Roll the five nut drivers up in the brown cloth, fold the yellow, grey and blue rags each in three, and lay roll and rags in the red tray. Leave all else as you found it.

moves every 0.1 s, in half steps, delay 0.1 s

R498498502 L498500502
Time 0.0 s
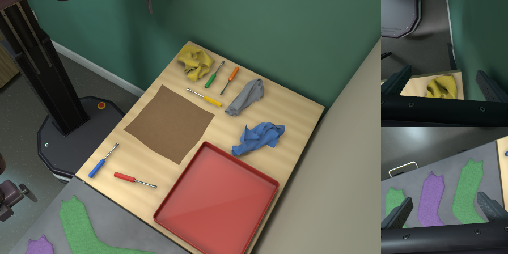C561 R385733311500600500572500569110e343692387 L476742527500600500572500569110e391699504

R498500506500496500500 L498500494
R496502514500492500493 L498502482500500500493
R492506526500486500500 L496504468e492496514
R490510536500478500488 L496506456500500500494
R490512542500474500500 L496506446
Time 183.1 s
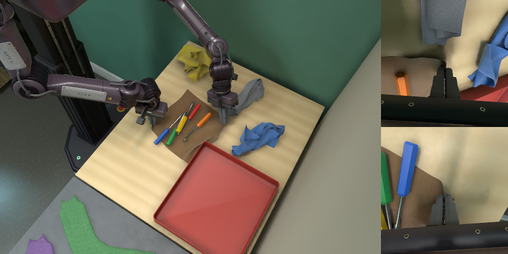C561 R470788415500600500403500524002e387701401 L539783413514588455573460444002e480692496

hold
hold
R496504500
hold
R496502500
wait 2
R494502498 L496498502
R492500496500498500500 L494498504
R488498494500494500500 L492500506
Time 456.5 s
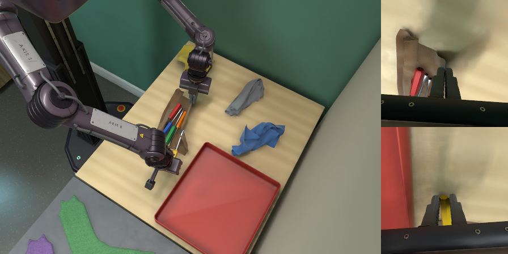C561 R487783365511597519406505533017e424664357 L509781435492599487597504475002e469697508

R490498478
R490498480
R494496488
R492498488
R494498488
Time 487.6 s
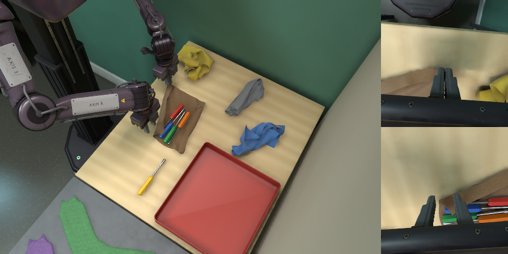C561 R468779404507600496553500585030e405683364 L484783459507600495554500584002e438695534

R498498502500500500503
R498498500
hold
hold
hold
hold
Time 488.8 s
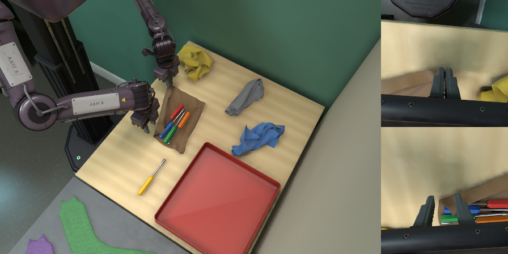C561 R468778404507600496547500588033e406682363 L486785458507600495554500584002e438696533

R498496500500478502494 L512508494
R498496500498478502500 L508504496
R498496502500478502500 L504502498500500500512
R500494502502474500500
R500494502502472500497 L498502500500500500522
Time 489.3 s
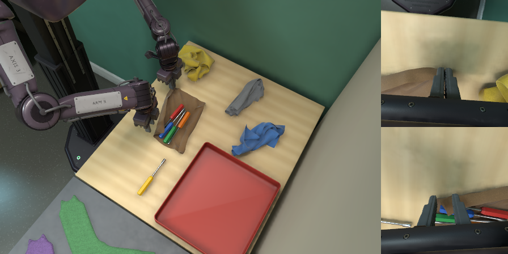C561 R469777404506600497528501596025e408680362 L488786457507600495554500584002e440697530

R500496502502472500500
R500496502502472500500 L498498500500504500500
R500496506502470500500 L500490502500512500500
R502494508500470500500 L500482504500518500500
R506494510500470500500 L500474504500520500500
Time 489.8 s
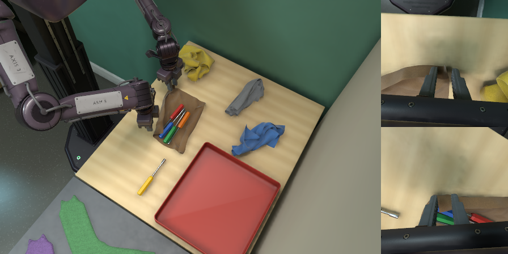C561 R469777405506600500500500600022e410678360 L488785457507600495559500581024e440697530

R504496512500470500500e522488500 L502468504500522502500
R504496510500472500500 L502470502500522502500
R506496510500472500500 L502476502500522502500
R504498510500476500500 L502484500500526500500
R504498508502482500500 L500490500500528500500
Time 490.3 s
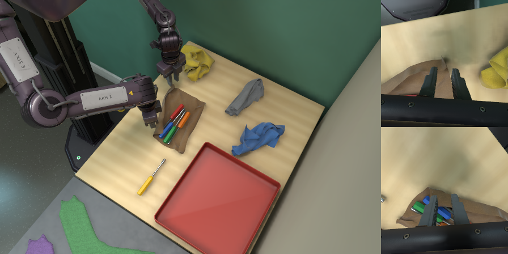C561 R471776408506600502473500596022e414675361 L489778457504600493574501567024e439696531

R504500508502484500500 L502494502498530500500
R502500508500482498500 L502494500498530500500
R502498510500482498500 L502494500500530500500
R504498510500484498500 L502494500500530500500
R504498508500484498500 L502496502500530500500
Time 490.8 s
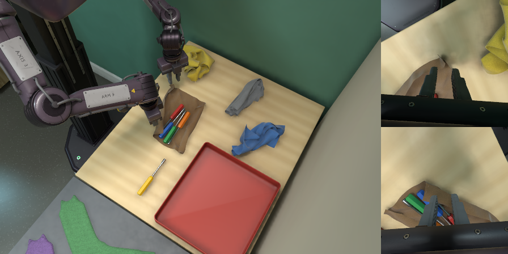C561 R472776410506600504457499590022e417675361 L490777457502600492590502543024e441697530

R504498508500484500500 L502496502500530498500
R504500510500482500500 L502494500498530498500
R504500510500482498500 L502494500498530500500
R502498508500484498500 L502496502500530500500
R504498508502484498500 L502496500500530500500
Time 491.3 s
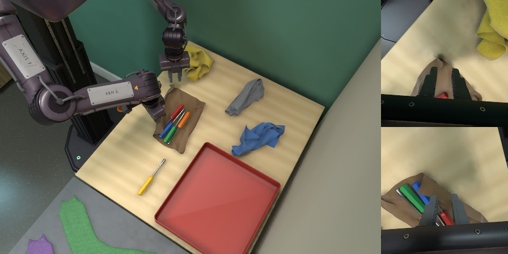C561 R474776413506600505443500582022e419674362 L491775457500600491599501515024e445696531

R504498508502484500500 L502496498500530500500
R504500508500484500500 L502496500500530500500
R504500510500482498500 L502496500500530500500
R502498510500482498500 L502498500498530500500
R502498508500484500500 L504498498498530500500
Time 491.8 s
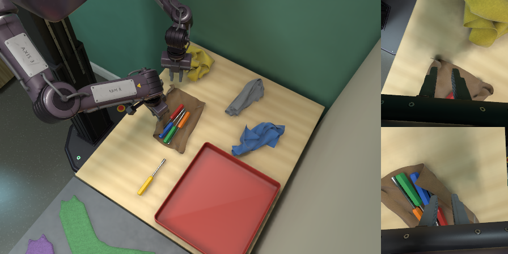C561 R475776415506600507431500572022e422673364 L492775457498600491599501486024e450696530

R504498508500484500500 L502498498500530498500
R504498508500482498500 L502498498500530498500
R502498508500482498500e514490504 L504498500500530500500
R502500508500484498500 L502498498500528500500
R502500506500486500500 L502498498498526500500
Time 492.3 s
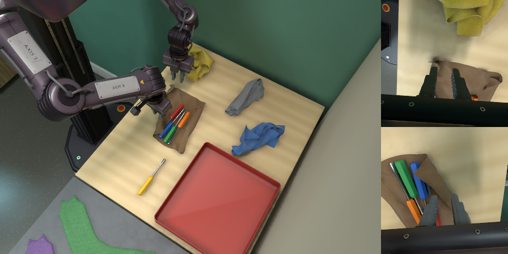C561 R477776417506600508420500560022e425672365 L494775457496600491591500459024e456696530

R502498506502490500500 L500498498498520500500
R502498504502492498500 L500498500500514500500
hold
R496498500
L498498498
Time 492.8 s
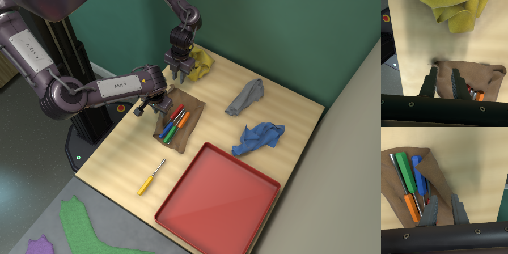C561 R478776418506599509415500553022e426671365 L494774457494599491585500447024e460695530

hold
hold
hold
R498500500502498502500 L496502498
R498500502504494506505 L494506496
R498500504506490508500 L492510494502500498500
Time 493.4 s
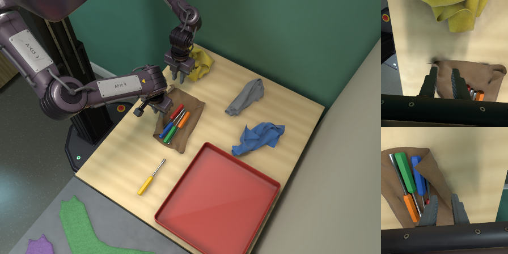C561 R477776418504599510415499552022e426671365 L494775456494599491585500447024e460695529

R498500504510486510510 L490512494502500498497
R498504502512484512500 L488514494
R496504502512482514504 L488516494502500498500
R496506502512482514500 L490516494
R498508502512482514505 L492516494
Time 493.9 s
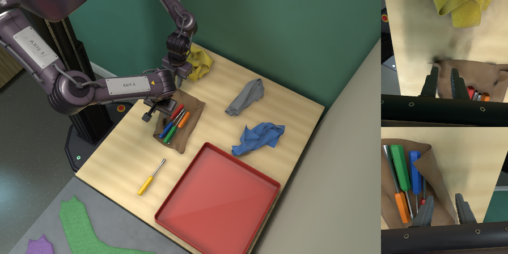C561 R477777419491598519409484539036e431670369 L492779454495600493585500447021e460695529

R498508502512482514500 L492516496502502498500
R498508502512484512500 L494514498
R496510500508488508500 L496514498
R496512500504494504500 L496516498
R496516498502496502500 L496518500
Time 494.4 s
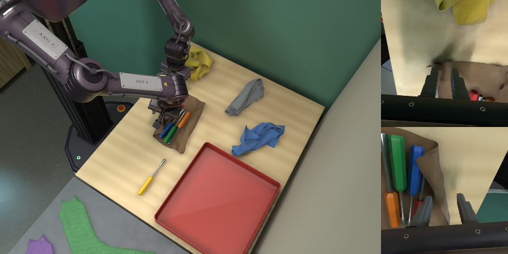C561 R477780420478594526407471524041e437670379 L491784454496600494584500446021e461695528

R496518498 L498516500
R498518500 L498514500
R496514500 L498512498500500500503
R494508500 L496506500500500500503
R492502500 L494502502500498500506
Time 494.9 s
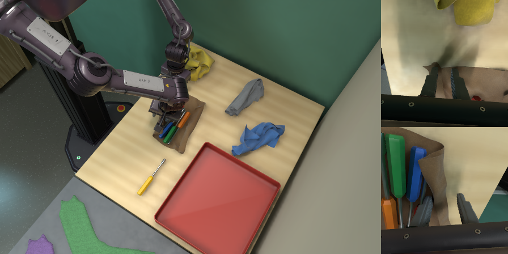C561 R477785420476593527407470522041e439672385 L491788453496600494584500446021e462695527

R488500502 L492504502
R484498504 L490504504500500500506
R482494506 L488504506
R482492506 L488504506500500500505
R482490504 L490504506
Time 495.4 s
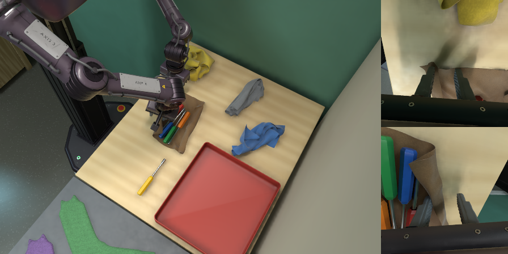C561 R474785421477594527407471522041e437673382 L490788454496600494585500447032e462695528

R482490504 L490504506500500500506
R480492504 L490504506
R478496506 L490504506500502498505
R478498508 L490504506
R476498508 L490504508500500500506
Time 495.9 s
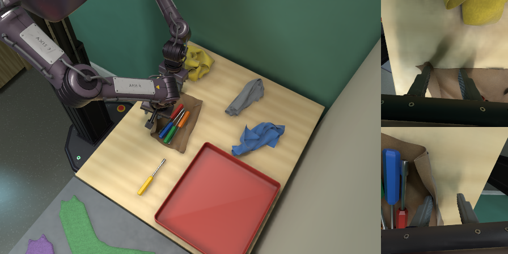C561 R469783422477594526407471522041e433673376 L489787455497600494584499446047e461695529

R476500506 L490504508
R476504506 L490504508500500500505
R478506506 L490504506
R478506506 L490504506500500500504
R480504506 L492504506
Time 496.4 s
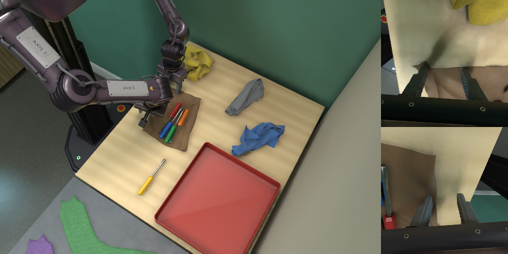C561 R463784424477594527407471522041e430674374 L487788455496600494584500446061e461695530

R480502506 L492504506500500500504
R482500506 L492504506
R484500504
R488500502 L494504506500500498500
R490500502
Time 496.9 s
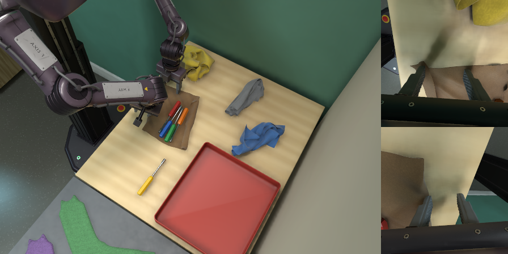C561 R459785425477594527407471522041e427675372 L486788456496600494584500446064e460695531

Re506494498
L496504504500500500503
L496504504500500500503
hold
hold
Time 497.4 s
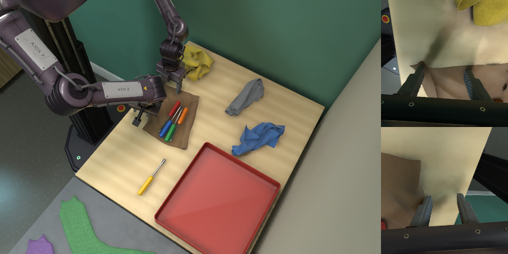C561 R458785425477594527407470522041e428675371 L486788456496600494584500446067e460695531

L496504504500500498497
hold
hold
R498492500 L498498502
R498486498 L498490502500500500497
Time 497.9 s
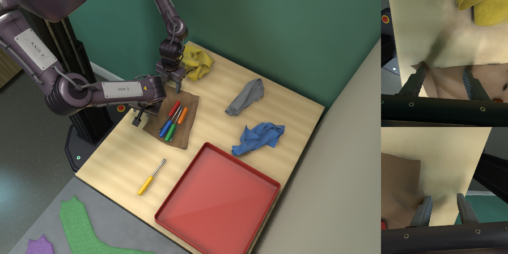C561 R458785425477594527407470522041e428675371 L486787456496600494584500446063e460694532

R498480496 L498482500
R498474496 L498474498
R496472492 L496474498
R496474490500502500497 L498476500
R496478484498504498500 L496480498502496502500
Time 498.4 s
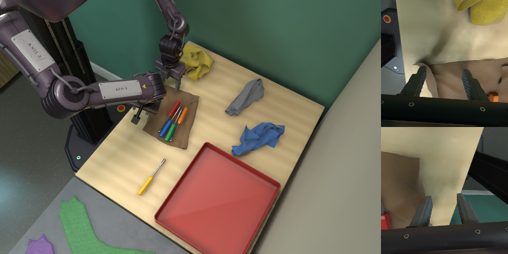C561 R458778424477594527407471523041e427673367 L486782456496600494584500446060e459694532

R498480474496506496500 L494484498504492506495
R500482460496508492497 L492488498506490510500
R502484446494508492492 L490490498508490510493
R503488434494508492500 L488490496508488510500
R507488432494508492496 L486492496508488510497
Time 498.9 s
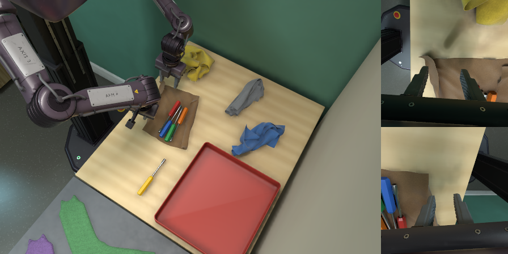C561 R459774413484596524407477530030e421669359 L484779456490599498588508453053e455697527

R511490434494510492500 L486494498506490510500
R515492438494510492497 L486496498506490510500e484510454
R516496448494508492500 L490498498508488510500e474512444
R520500456494506490500 L490498496508490510496e467512434
R520502462494506490500 L492498494508492508500e455508428
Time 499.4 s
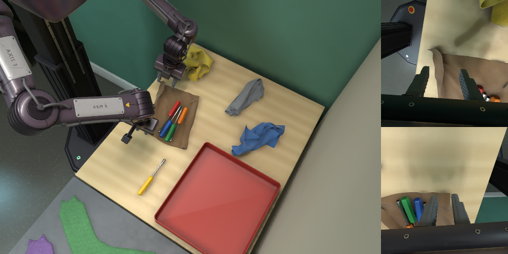C561 R463772397493598520409486538023e414664351 L482777455480598502591520464046e450700515

R520504462494506490495 L490500496508492508500e449504428
R522506464494506492500 L486502500508490510500e461498438
R522506468494506492500 L488500500508492510500e478496452
R514502484 L494498500506496506500e486496476
L498498502502498502497e484498498
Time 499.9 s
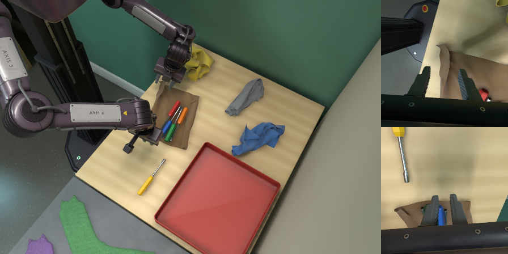C561 R469773387502599515410495544018e413663349 L479778453471595507591530473046e439701498

L498500502500500500497e484500510
L498500502500500498497e486500512
R498500502 Le488500512
R504502494498502498497 L498498500500498500500
R516506486496504494500 L496500498504496504500
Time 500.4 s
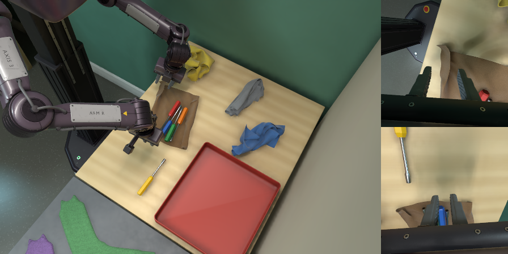C561 R469774387502599515410495544018e412663349 L479778454470595508591531473043e434701499

R520510482496504492500 L496502498506494506500
R516508488498502494500 L496500498504494506500
R510504494498502496500 L496498498502496504500
R504500500
hold
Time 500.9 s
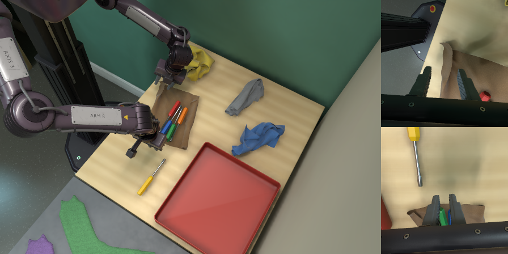C561 R474776383507599512411501546015e412664350 L478778453466593509591536479043e434700496

hold
L498500502
hold
R506500504 L500498502500498500500
R512502508498498500497 L504496502500494498497
R518506514 L506496500500492498500
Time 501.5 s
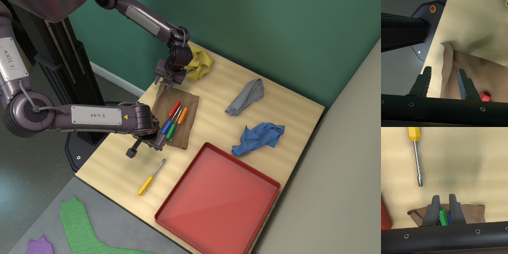C561 R474776384508599512411501546015e413664350 L478778453466593509591536479043e434700496

R524510516498496502500 L508496500502490498500
R526512518498496502500 L510494500502488498500
R524514516496496500497 L510494500500486498500
R520514514496496500500 L510494498500486496500
R514516512498496500500 L508494498502486496500
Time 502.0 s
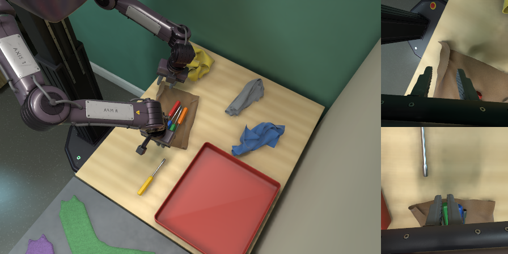C561 R480779387506599510410501543008e420666356 L481777452467594507593534489040e433700495

R508518510 L508494498502486498500
R504520508498498500500 L508496498502486498500
R502522506 L510494498502486496500e498500504
R500522504 L510494500502486496500e498500504
R500514506 L510494500500486498500e502500500
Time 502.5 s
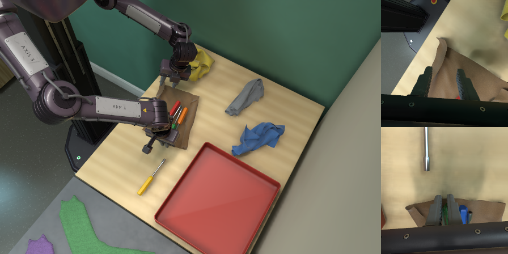C561 R483785390505599509409501541008e424669362 L483775452469595504595531503040e433700495

R502506508 L510496498500486498500
R504500510 L510496498502486496500
R506498514 L510494498502486496500
R506498516 L508494498502486498500
R506498518 L508496498500486498497
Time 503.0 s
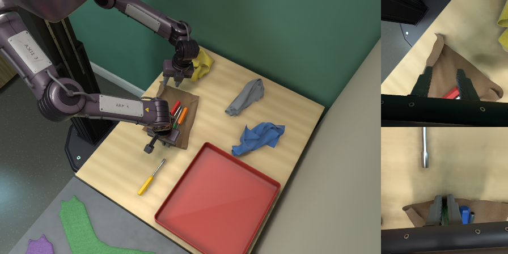C561 R484787392506599509409502541008e426671365 L487774451471596501594529516040e432700496

R508498520 L510496500500486496500
R508498520 L510496500502486496500
R506498518 L510496498502486498500
R506498518 L510496498502486498500
R504498516 L508496498502486496500
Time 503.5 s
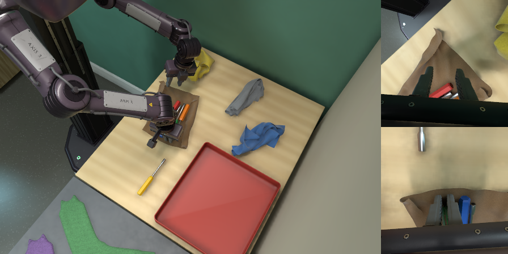C561 R487787397506599508409502541008e428672368 L490773450473596499592526529037e433700496

R502498510 L508496498500486496500
R498496506 L510496498500486498500
R496490502 L510496498502486498500
R492480496e500486484 L510496498502486496500
R488472492 L510498498502486496500
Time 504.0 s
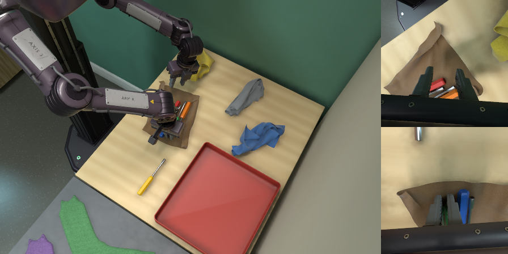C561 R487786399506599509409502541008e429672369 L493773450475597497588524541037e433700496

R484476490500502500500 L508498498502486496500
R482486492 L508498498502486496497
R476496494500504502500 L508498498500486498500
R470500496 L510498498500486498500
R466500500502504500500 L510498498502486498500
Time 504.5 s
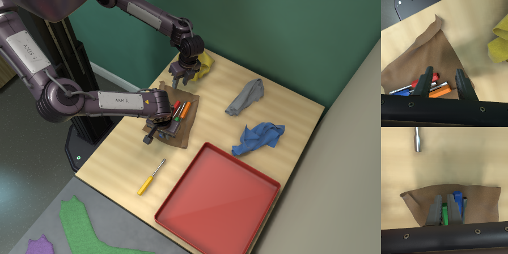C561 R483782397505600508410501543008e425669362 L496772449479598495582520553037e434701497

R466500500500506500500 L510498498502486496500
R470500500500506500500 L508498498500486496500
R478502502500504500500 L508498500500486498500
R488508502 L510500500502486498500
R496516502500502500500 L510500498502486496500
